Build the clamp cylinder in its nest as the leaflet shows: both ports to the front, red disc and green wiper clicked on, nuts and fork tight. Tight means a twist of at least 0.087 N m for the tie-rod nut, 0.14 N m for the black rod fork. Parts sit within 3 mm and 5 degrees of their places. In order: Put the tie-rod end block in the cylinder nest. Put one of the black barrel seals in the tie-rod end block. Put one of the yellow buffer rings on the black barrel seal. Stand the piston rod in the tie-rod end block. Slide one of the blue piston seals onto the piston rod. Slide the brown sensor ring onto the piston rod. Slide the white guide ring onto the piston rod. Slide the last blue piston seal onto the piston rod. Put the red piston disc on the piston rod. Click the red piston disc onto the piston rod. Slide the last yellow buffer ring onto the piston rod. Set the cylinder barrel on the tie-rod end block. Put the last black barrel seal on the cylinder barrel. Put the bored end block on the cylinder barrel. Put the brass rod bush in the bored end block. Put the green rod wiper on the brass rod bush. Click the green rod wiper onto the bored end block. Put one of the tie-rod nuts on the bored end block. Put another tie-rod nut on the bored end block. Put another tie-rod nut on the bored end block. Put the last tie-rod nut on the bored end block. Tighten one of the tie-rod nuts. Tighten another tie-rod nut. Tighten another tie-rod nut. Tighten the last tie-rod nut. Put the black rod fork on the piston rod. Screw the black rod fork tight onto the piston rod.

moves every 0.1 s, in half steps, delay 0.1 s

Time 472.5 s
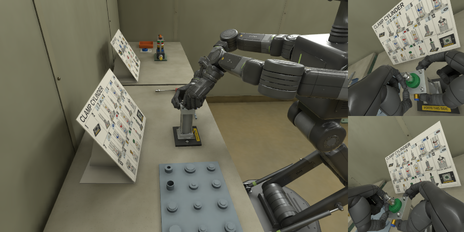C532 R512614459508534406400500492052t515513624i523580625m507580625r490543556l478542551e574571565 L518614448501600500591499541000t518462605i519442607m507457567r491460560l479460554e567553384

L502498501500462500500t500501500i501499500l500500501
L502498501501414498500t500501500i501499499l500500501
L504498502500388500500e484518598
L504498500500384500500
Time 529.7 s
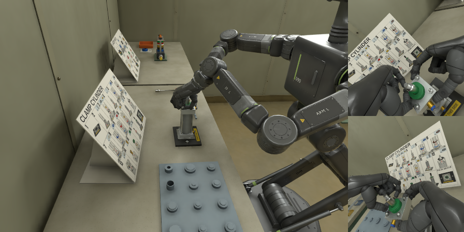C532 R512614459508534406400500491052t515512624i524579625m506579625r490543556l478542551e574571565 L507614448500600500598500480002t518465605i519440606m507456567r490459559l478460554e573594381

hold
hold
Lt500501501i499500502m500500508r500501507l500501506
L501498498500504500500i499499501
L501498498500526500500t500496499i500503499m500500504r500500504l500501503
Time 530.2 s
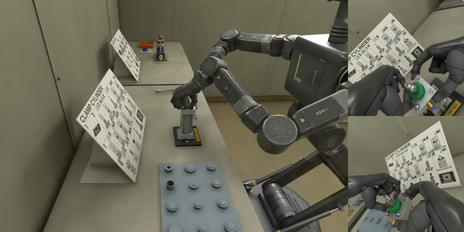C532 R512614459508534406400500491052t515512624i524579625m506579625r490543556l478542551e574571565 L507614448500600500598500480001t518465606i519440607m507457568r490459560l478460555e573594381

L501498498500556500500t501490495i501508495m500500497r500499498l501500498
L501498498500584500500t501488494i502510495m500500497r500500497
L501498498500604500500m500500497r500500497l501499497e498480480
L500496500500610500500m500500497r499500497l501499498
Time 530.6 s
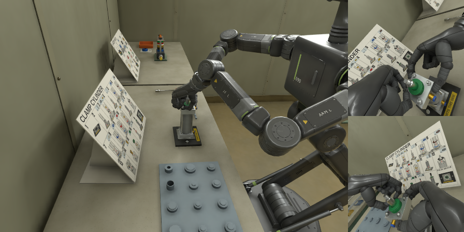C532 R512614459508534406400500491052t515512624i524579625m506579625r490543556l478542551e574571565 L507614448501600500586499448000t518463605i519443606m507457571r491459563l479461557e573593377

L500496500502610501500t501492496i501507497l500500498
L502496501504580502500t500496498i500503498m500500499r500500499l500501500
L503496499502538501500t500501500i499500500m500500502r501500502l500501501
L503496497500480500500t500501500i500499500
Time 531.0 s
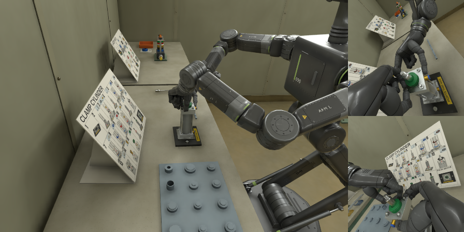C532 R512614459508534406400500491052t515512624i524579625m506579625r490543556l478542551e574571565 L507614448500600500533500405000t518463606i519443606m507456568r490460560l479460555e571589380

L503498497500430500500t500501500
L504498495500400500500t500500499e517526475
L504498495500390500500
L503496497502396501500t501500500
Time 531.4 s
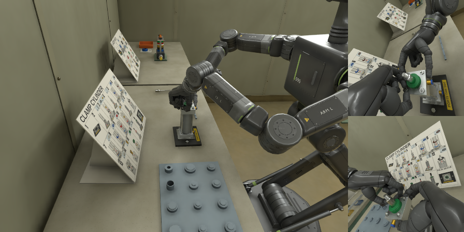C532 R512614459508534406400500491052t515512624i524579625m506579625r490543556l478542551e574571565 L507614448500600500564499423001t517465606i519441606m507456570r491459563l479461556e573591376

L503496499501408503500i500500499
L503498499499432502500t500497499i499502500m499500503r499500503l500500503
L503498499500464500500t501492497i500506498m500500501r499500500l500500501
L503498499500500500500t501488494i501509496m500500497r499500498l500499498
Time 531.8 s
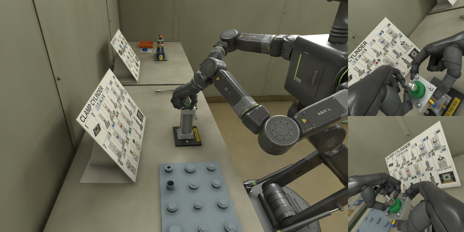C532 R512614459508534406400500491052t515512624i524579625m506579625r490543556l478542551e574571565 L507614447500600500597501475001t518465606i519441606m507457571r491460563l479461557e573593379

L503498499498536499500m500500497l501499497
L501498498498568499500i501508496m500500497r500500497
L501498498500594500500i502508496m500500497r500500497l501499498
L500498500500608500500t502491496l500500498e497476486
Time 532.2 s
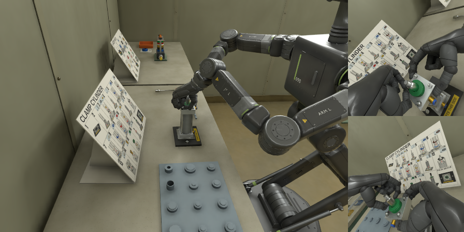C532 R512614459508534406400500491052t515512624i524579625m506579625r490543556l478542551e574571565 L507614448500600499591500458000t517462605i519443606m506457569r490460561l479460555e573593378

L500498500500612500500m500500497r500499497l500500498
L501498503502602501500t501494498i500506497r500500499l500500499
L502498501502564501500t500498499i500502499m500500501r500500501l500500501
L504498500502516501500t500501500i499500500
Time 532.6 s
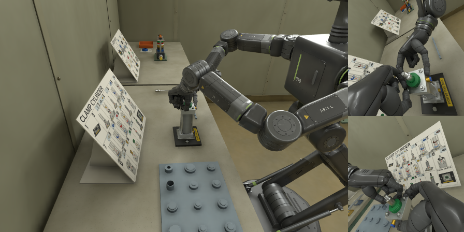C532 R512614459508534406400500491052t515512624i524579625m506579625r490543556l478542551e574571565 L507614448500600499539499408000t518462605i520443606m507456565r490459558l479460553e571588379

L503498497500460500500t500501499i500498500
L504500495500418500500t500501499e516526472
L504498495500396500500t501500500
L505498498501392503500
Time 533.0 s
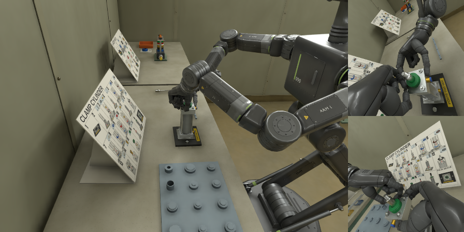C532 R512614459508534406400500491052t515512624i524579625m506579625r490543556l478542551e574571565 L507614448501600500554499416001t517464605i519441606m507456567r490459560l478460554e572590377

L503496497501400503500t501500500
L504498500502414501500t500500501i499499501m500500506r500500505l501501504
L503496499500442500500t501496499i500503499
L503498499498472499500t501491496i501507497m500500502r500500502l500500502
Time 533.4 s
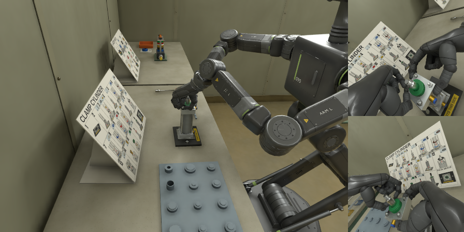C532 R512614459508534406400500491052t515512624i524579625m506579625r490543556l478542551e574571565 L507614447500600501595500468002t518465605i519440607m507457568r490460561l479460555e573592378

L501496498498512499500t501488494i501510495m500500497r500500497l500500498
L501498498500546500500t501490495i501508496m500500497r500500497
L501496498500576500500m500500497r500500497l501499498
L501498498500596500500m500500497r500500497l501499498e501482477
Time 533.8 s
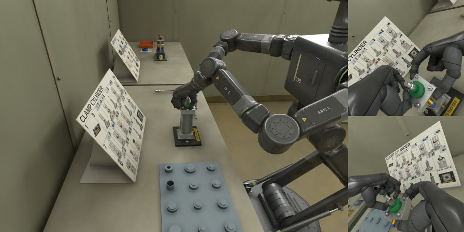C532 R512614459508534406400500491052t515512624i524579625m506579625r490543556l478542551e574571565 L507614448500600500594500467000t518462605i519443606m507457569r490460561l479461556e573592378

L500498500500604500500t501491496m500500497l501499498
L500498500502608501500m500500497r500499497l500500498
L502498501502594501500t501494498i501505498m500500499r500500499l500500499
L502496501502558501500t500499500i500501500m500500501r500500501l500500501
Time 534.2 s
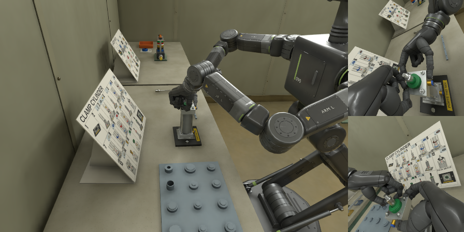C532 R512614459508534406400500491052t515512624i524579625m506579625r490543556l478542551e574571565 L507614448500600499551499414000t518462605i519443606m507457566r491459558l479460553e572589377

L503498499500506500500t500501500i500499500m500500502
L505498498500448500500t500501500i500498500e513526484
L506500496500408500500t500501499e521552487
L504498495502390501500
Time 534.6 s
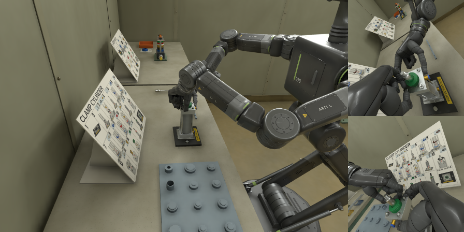C532 R512614459508534406400500491052t515512624i524579625m506579625r490543556l478542551e574571565 L507614448500600500543499409000t518464606i518441607m507457567r491459559l479460554e572589378

L503498497499388502500
L502496496499400502500
L503496499499422502500t501498500m499500507r499500506l500501505
L503498499499454502500t501494498i501505499m500500505r499500504l500501504
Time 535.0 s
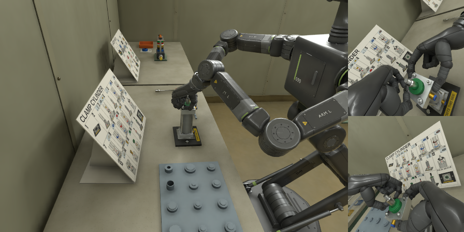C532 R512614459508534406400500491052t515512624i524579625m506579625r490543556l478542551e574571565 L507614447500600500592500461002t517465605i519440607m507457567r491459560l479460554e573595379

L503498499500488500500t501489495i501508496m500499501r500499501l500500501
L501498498500526500500t501489495i501509496m500500497r500500497l501499498e502492486
L501498498498560499500r500500497
L501498498498588499500m500500497r500500497l501499498
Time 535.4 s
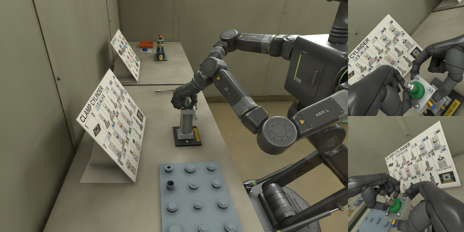C532 R512614459508534406400500492052t515512624i524579625m506579625r490543556l478542551e574571565 L507614448500600501596500473000t518462605i519442606m506456570r490459562l479460556e573595380

L500498500500604500500m500500497l500500498
L500498500502610501500m500500497r500499497l500500498e489474500
L500498500502608501500t501492496m500500498l500500498
L502498501502576501500t501497499i501503499m500499500r500500499l500499500e482468523
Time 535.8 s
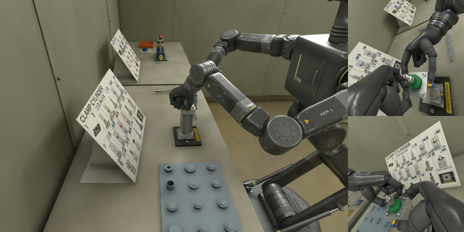C532 R512614459508534406400500492052t515512624i524579625m506579625r490543556l478542551e574571565 L507614448501600499559499419000t518461605i519442606m506457566r490459559l479460554e573591377

Lt500501500i500499500m500500502r500500502l500500501
L503498497499476502500t500501500
L503498497500428500500t500501500i500498500r500500501e515524474
L504498495500402500500
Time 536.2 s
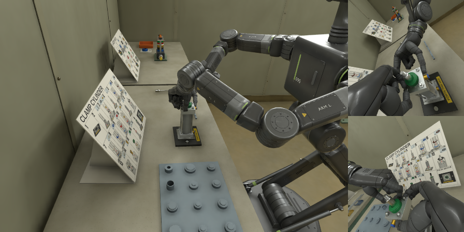C532 R512614459508534406400500491052t515512624i524579625m506579625r490543556l478542551e574571565 L507614448500600500536500407000t518463605i519441607m506456567r490459560l478459554e571588379

L505498498502394501500
L503498497499396502500
L503498499499408502500
L503498499499432502500t500501501i500504501m500500507r500501506l501502505
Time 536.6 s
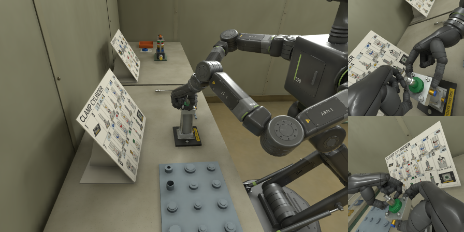C532 R512614459508534406400500491052t515512624i524579625m506579625r490543556l478542551e574571565 L507614447500600500587500451001t517464605i519440607m506457568r490459560l478459554e573591376

L503498499499464502500t501497499i500502499m500500506
L503498499500500500500t501492497i501506497m500500502r500500502l501500502
L503498497500536500500t501488494i501508495m500500497r500500497l501500497
L502496496500568500500r500500497l501500497
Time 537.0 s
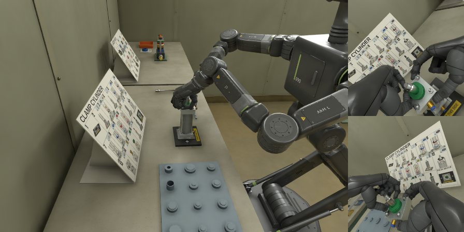C532 R512614459508534406400500491052t515512624i524579625m506579625r490543556l478542551e574571565 L507614448500600500598500478000t518464605i519442607m506457573r490460565l479461559e572592379

L501496498498590499500t501490495m500500497r500500497l500500498
L500496500500602500500t501491496m500500497r500500497l500500498e496478490
L499498502502608501500i502509496m500500497l500500498
L500498500502604501500t501493497i501507497
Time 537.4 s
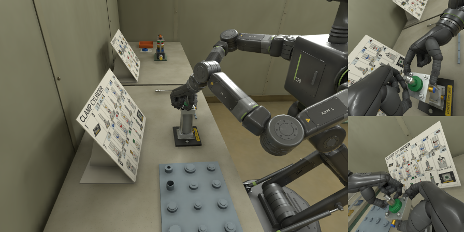C532 R512614459508534406400500492052t515512624i524579625m506579625r490543556l478542551e574571565 L507614448501600499570499429000t517461605i519442606m507457568r490460560l479461555e573590375

L502498501502570501500t500498499i500502499m500500501r500500501l500500501
L502496501502524501500t500501500i500499500m500500502
L503498499500464500500e509516489
L503498497500416500500t500501500i500498500e520548489
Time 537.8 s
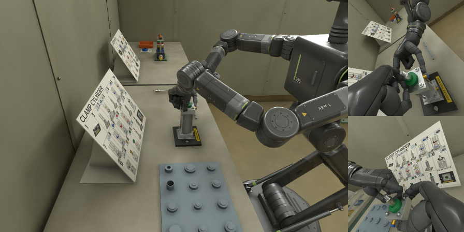C532 R512614459508534406400500491052t515512624i524579625m506579625r490543556l478542551e574571565 L507614448500600500529500404000t517463605i518442607m507457568r491460560l479461555e570587380

L504498495499392502500e521554496
L506498496499386502500
L503498497499396502500t501499499
L503496499502412501500i500500499e492498523
